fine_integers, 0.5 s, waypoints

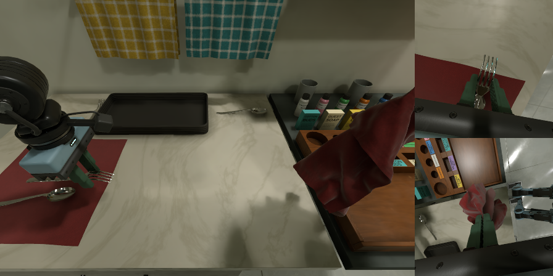R 409 -256 1102, -1 -2 -100, -100 1 1, 2. L 440 255 876, 0 -3 -100, -100 -2 0, 24. Base. Head 0 45. Camera 227 0 1206, 71 0 -71, 0 -100 0
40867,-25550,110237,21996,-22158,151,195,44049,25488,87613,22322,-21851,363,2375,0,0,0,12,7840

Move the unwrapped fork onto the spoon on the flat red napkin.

40848,-25558,110284,21997,-22158,162,166,43308,31989,86602,22429,-21625,490,1439,12,0,0,-20,7841
